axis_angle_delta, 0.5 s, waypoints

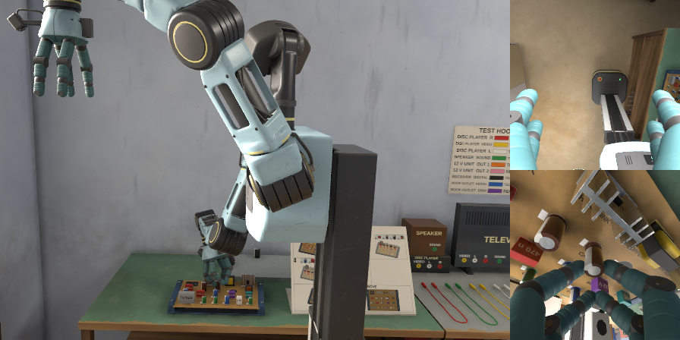R 195 -423 71, -27 30 -91, -76 -65 1, 14, tips 18 -15 130, 19 14 131, -19 6 131, -19 -5 130. L 460 181 708, 0 0 -100, 0 -100 0, 112, tips 19 66 131, 19 -66 131, -19 -66 131, -19 66 131. Base. Camera 156 962 702, -5 -98 -17, -100 4 3

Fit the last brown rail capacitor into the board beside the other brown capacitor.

right position: 0.0 0.1 -0.3; rotation: 0.74 0.40 0.54 0.2; gripper: 0.0; thumb: 0.0 0.9 -0.3; index: 0.0 -1.5 -0.6; middle: 0.0 -1.3 -0.7; ring: 0.0 1.3 -0.7
left position: 0.0 0.0 0.0
base: 0.0 0.0 0.0
